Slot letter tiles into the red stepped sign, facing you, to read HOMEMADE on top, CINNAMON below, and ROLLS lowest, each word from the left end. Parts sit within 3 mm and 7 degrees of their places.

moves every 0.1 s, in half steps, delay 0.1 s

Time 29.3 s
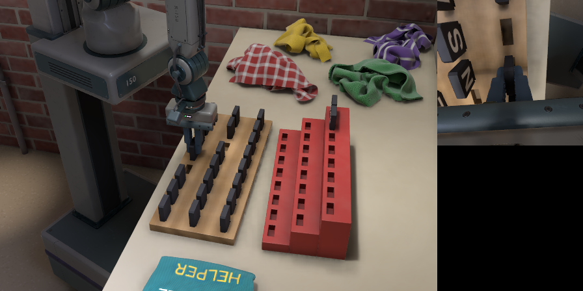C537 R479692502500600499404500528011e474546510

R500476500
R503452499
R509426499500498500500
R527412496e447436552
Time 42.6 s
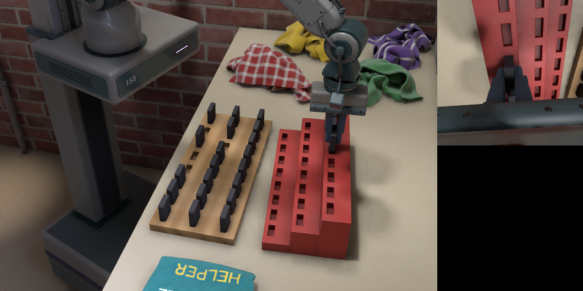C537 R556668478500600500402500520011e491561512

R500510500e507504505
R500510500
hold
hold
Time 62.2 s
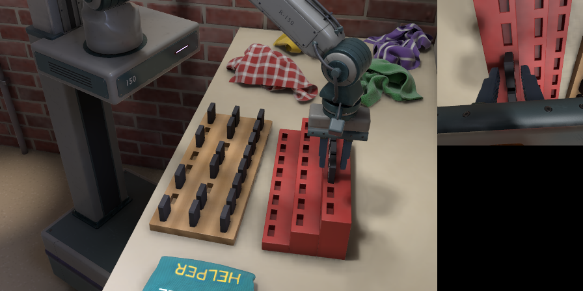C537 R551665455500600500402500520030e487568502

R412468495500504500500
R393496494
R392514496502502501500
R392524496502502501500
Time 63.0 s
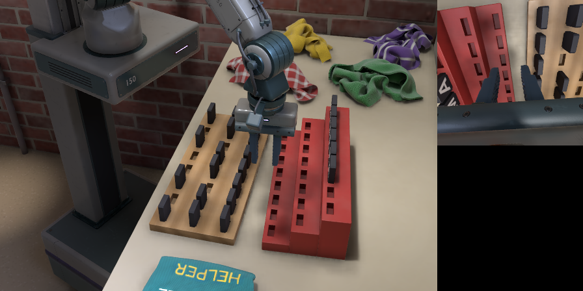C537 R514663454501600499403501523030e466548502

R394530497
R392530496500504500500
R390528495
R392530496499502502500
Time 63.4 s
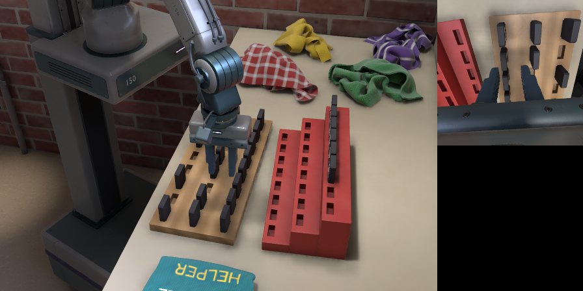C537 R493669453501600500403501525030e456545500

R394534495499502502500
R405538497
R417540497500502500500
R447540498500502500500
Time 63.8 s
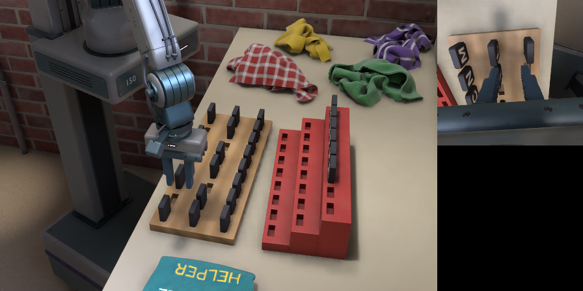C537 R472675452500600499404500526030e447545497

R475536499
R496520500
hold
hold
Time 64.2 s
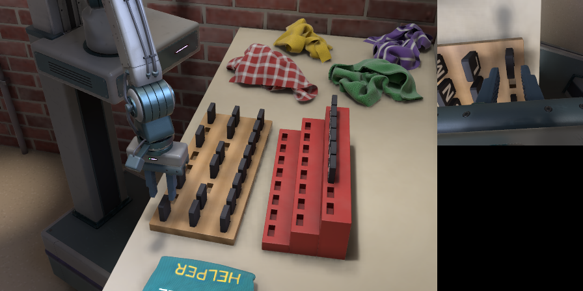C537 R465682452500600500404500527030e444548493

R500500500
hold
R498506499
R498516499
R500528500
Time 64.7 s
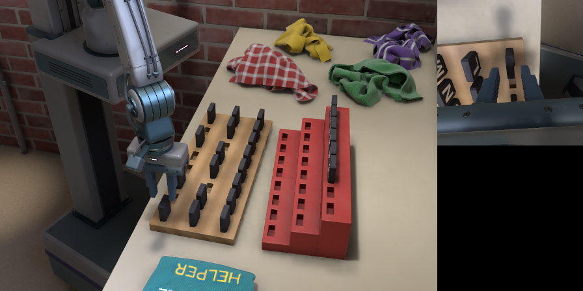C537 R465682452500600499404500527030e444549493

R502538501
R500540500
R500534500
R500524500
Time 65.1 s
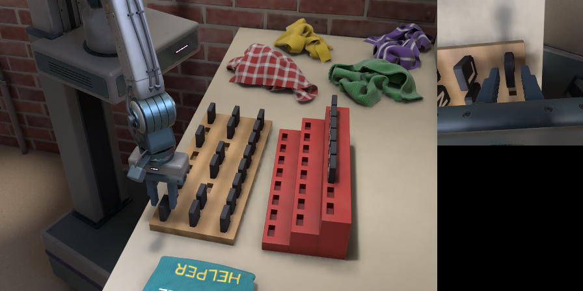C537 R465689452500600500404500527030e445553489

hold
hold
hold
R500500500500500500470
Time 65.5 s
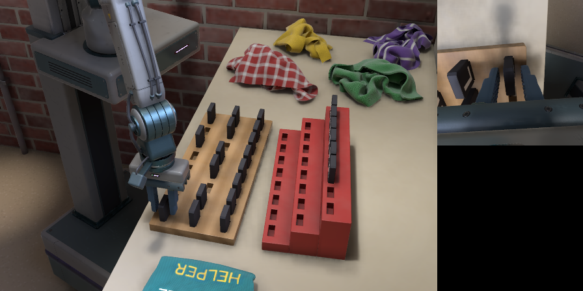C537 R465692452500600499404500527030e446555488

hold
hold
hold
R500496500
R500484500
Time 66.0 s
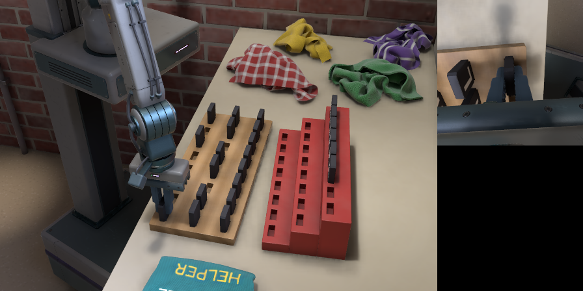C537 R465692452500600500404500527011e446555488

R502464501
R508436501
R518414498e495446545
R545412494502498501500e510454545
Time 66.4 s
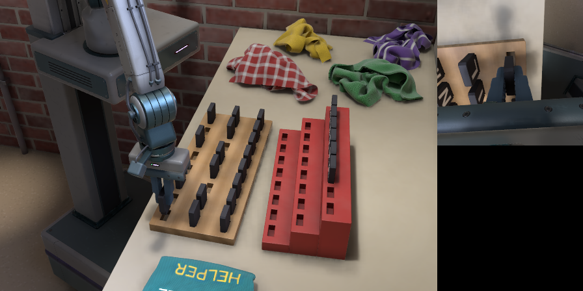C537 R466683452500600499404500527011e445551491

R576424493
R602444491500496500500
R611458490
R614466489500498500500
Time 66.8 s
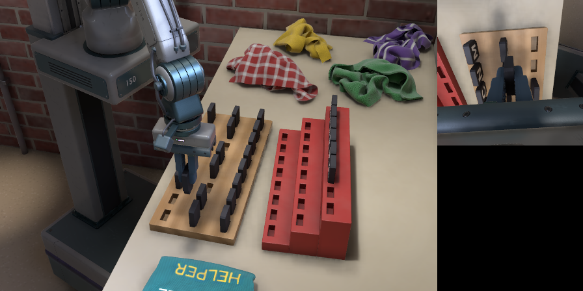C537 R481669451500600500403500525011e449544499

R613466486500498500500
R613464486
R612464488500498500500
R614464489500498500500
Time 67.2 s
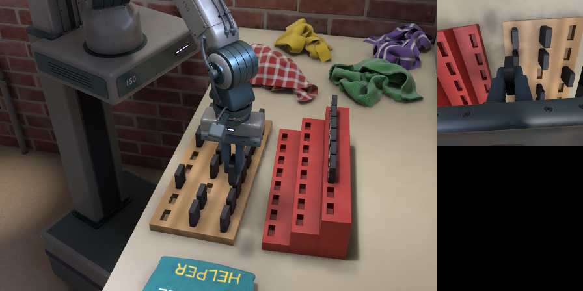C537 R504662448500600500403500524011e459547500

R614466489500496500500
R612466488
R612466488
R615470487501498498500
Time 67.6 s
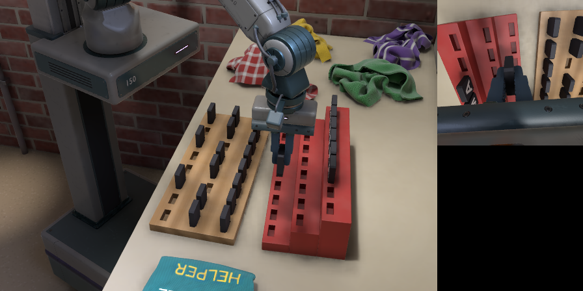C537 R527655446499600500403499522011e470554500

R610480488501496498500
R587518491
R560554496498498499500
R529566497498498499500
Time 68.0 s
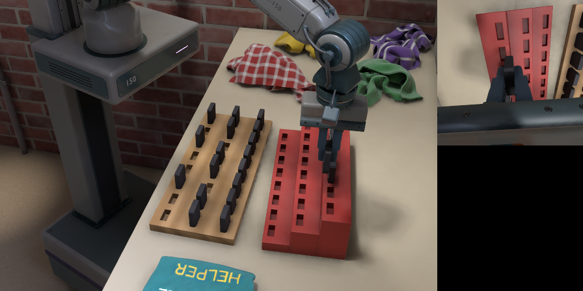C537 R547654444500600501402499520011e482567499

R510550497
R500524500
R497508501
R500500500
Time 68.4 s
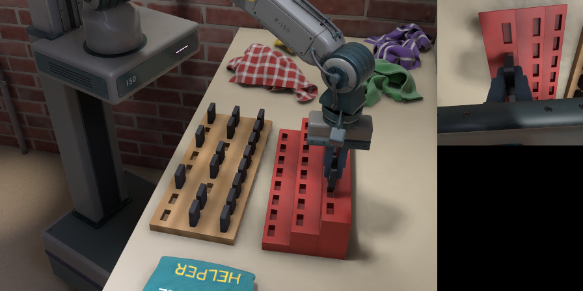C537 R549663444500600500402500520011e486574497

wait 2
R500502500
R500506500
R502510501
R502510501
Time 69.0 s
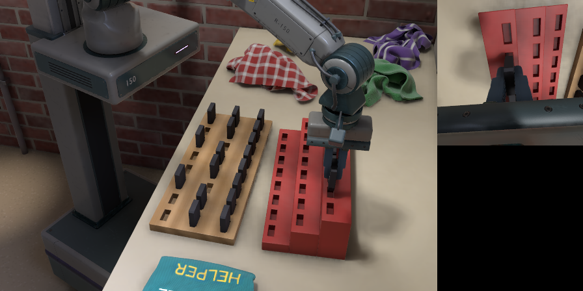C537 R549664444500600500402500520011e486575497

R502510501
R500510500
R500512500
R500512500
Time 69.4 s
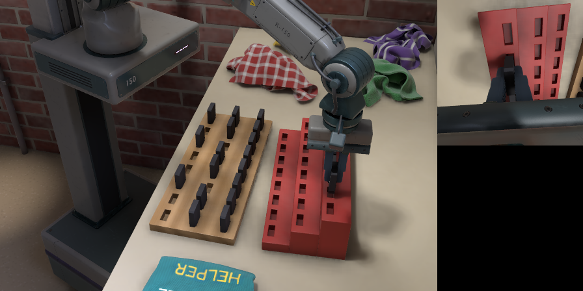C537 R549666444500600500402500520011e487576497

R500512500
R500512500
R498512499
R498516499
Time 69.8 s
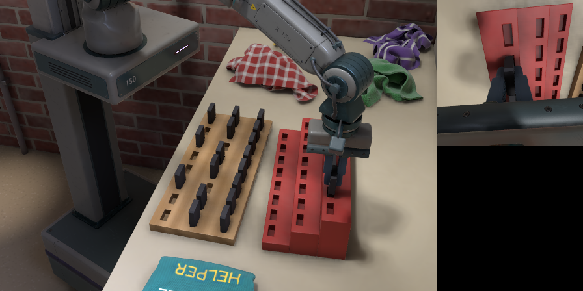C537 R549668444500600500402500520011e487577497

R500514500
R500508500
R500506500
hold
